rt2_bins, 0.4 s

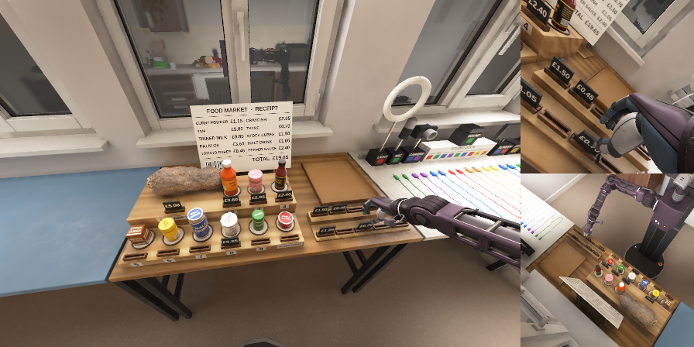R 444 -442 102, 7 0 -100, 100 -1 7, 21, tips 13 22 104, 20 56 105, 5 56 105, -8 34 56, -18 33 50. Base. Head -8 40. Camera 134 -15 611, 75 -10 -65, -13 -99 0

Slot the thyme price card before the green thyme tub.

0 128 121 119 128 128 128 188 128 128 128 128 128 128 128 128 128 128 128 128 128 128 128 128 128 128 128 128
